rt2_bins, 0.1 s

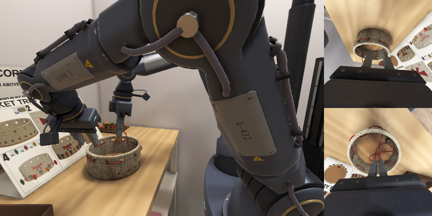R 500 -3 139, 11 10 -99, -62 79 1, 7. L 526 132 156, 10 -57 -82, 99 17 0, 30. Base. Camera 213 520 347, 22 -95 -20, -97 -23 1

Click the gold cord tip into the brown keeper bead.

0 123 129 128 118 148 100 255 128 130 128 130 129 130 186 128 128 128
